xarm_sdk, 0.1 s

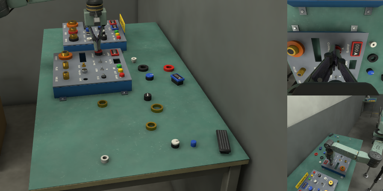R 721 234 92, 0 0 -100, 95 -31 0, 0. Base. Camera 220 -1000 664, 43 74 -52, 87 -50 1
arm.set_servo_cartesian([721.1, 234.1, 92.1, 180.0, 0.1, 71.7])
arm.set_gripper_position(0)
base.move(0.0, 0.0, 0.0)

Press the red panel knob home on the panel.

arm.set_servo_cartesian([721.0, 234.1, 90.1, 180.0, 0.1, 71.7])
arm.set_gripper_position(6)
base.move(0.1, 0.0, 0.0)
